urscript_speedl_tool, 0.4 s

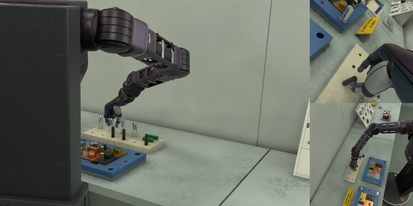R -146 475 1517, 0 100 -1, -87 1 49, 13, tips 13 21 104, 13 57 105, 5 37 62, -8 34 55, -18 33 50. Base. Camera 1371, 1 25 97, 100 -3 0

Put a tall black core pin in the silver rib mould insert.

speedl(in_tool([-0.004, 0.002, 0.022, -0.01, 0.00, 0.00]), a=5)
rq_move(214)
set_thumb([0.000, 0.000, 0.000])
set_index([0.000, 0.000, 0.000])
set_middle([0.000, 0.000, 0.000])
set_ring([0.000, 0.000, 0.000])
set_little([0.000, 0.000, 0.000])
set_base([0.000, 0.000, 0.000])
